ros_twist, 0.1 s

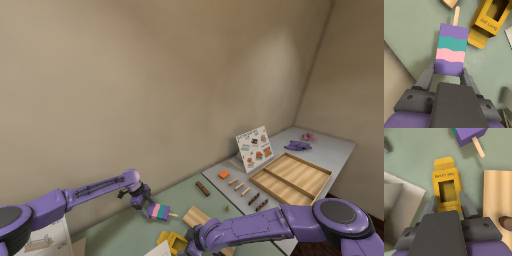R 447 46 911, 21 54 -82, 93 -36 0, 55. L 577 241 948, -1 -29 -96, -99 10 -2, 64. Base. Camera 141 3 1587, 92 3 -39, 4 -100 0

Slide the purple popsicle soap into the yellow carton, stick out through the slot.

right_twist: {linear: {x: 0.000, y: 0.000, z: 0.000}, angular: {x: 0.00, y: 0.00, z: 0.00}}
right_gripper: {position: 0.055}
left_twist: {linear: {x: -0.053, y: 0.066, z: -0.070}, angular: {x: -0.02, y: 0.06, z: -0.50}}
left_gripper: {position: 0.058}
cmd_vel: {linear: {x: 0.000, y: 0.000}, angular: {z: 0.00}}
